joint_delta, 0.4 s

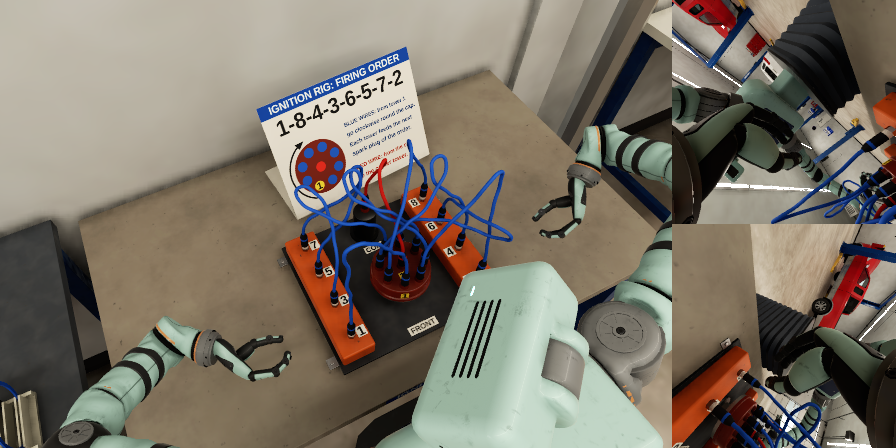R joints 85 91 -113 76 -64 123 -77, 362 -422 159, 21 81 -54, -98 14 -16, 23, tips 13 22 105, 20 57 105, 5 57 105. L joints 79 75 -104 97 -33 108 -69, 346 185 185, 0 -100 -4, 100 1 -4, 22, tips 13 -22 104, 20 -57 105, 6 -57 105. Torso joints 261. Base. Camera 3 212 1052, 52 -22 -83, -43 -90 -3

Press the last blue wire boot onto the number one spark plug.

R500500500500500500500499t500499500i500500501m500500500 L499507502498490516493501t500500500i500500500m500500500 B500500500
